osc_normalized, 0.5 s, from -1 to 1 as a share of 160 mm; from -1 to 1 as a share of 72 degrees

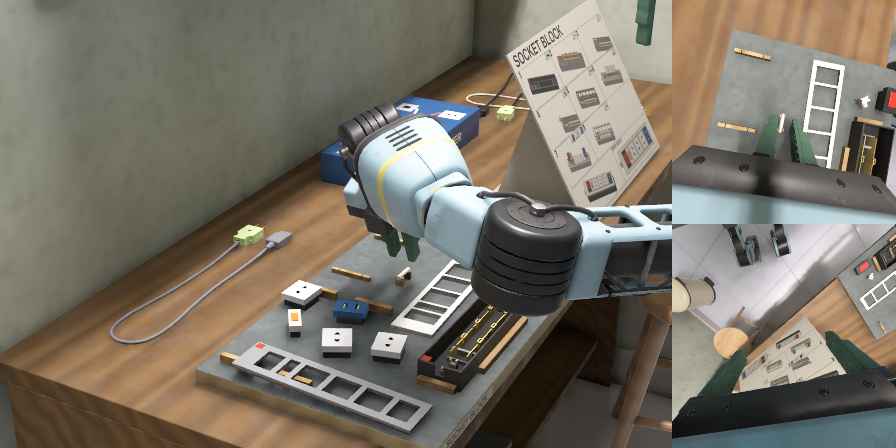R 428 61 324, 0 0 -100, 0 100 0, 110. L 475 484 73, 21 -37 -91, -88 -47 -1, 18. Base. Camera -617 1253 733, 77 -47 -42, -52 -85 0

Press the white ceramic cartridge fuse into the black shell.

[0.000, 0.000, 0.000, 0.000, 0.000, 0.000, -1.00, 0.012, 0.007, -0.145, -0.004, 0.003, -0.021, 0.67, 0.000, 0.000, 0.000]
